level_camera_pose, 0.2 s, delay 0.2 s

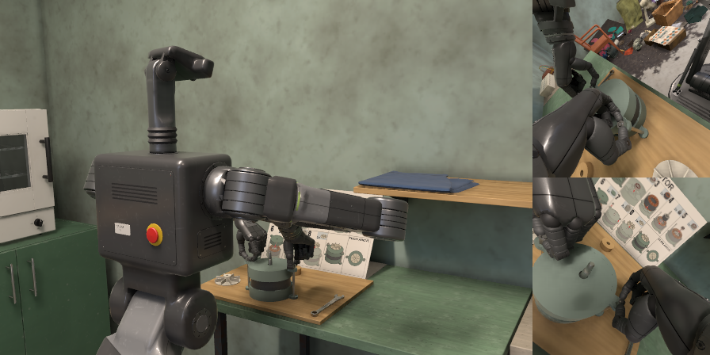R 71 490 1457, 0 100 1, 41 -1 91, 2, tips 17 33 107, 19 58 109, 7 44 67, -10 40 59, -21 39 54. L -63 490 1540, 0 100 0, -62 0 78, 2, tips 18 -33 107, 18 -57 109, 6 -44 68, -10 -40 60, -21 -40 54. Base. Camera 595, 0 15 99, 100 2 0
R518622614500600501541499591002t500500500i500500500m500500500r500500500l500500500 L484622635500600500438500578002t500500500i500500500m500500500r500500500l500500500 B500500500

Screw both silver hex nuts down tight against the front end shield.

R518623614500600501545499589000t503520488i504480486m500500497r499500499l500501498 L484623635500600500441500581000t501481488i505520485m500500496r500499497l500499497
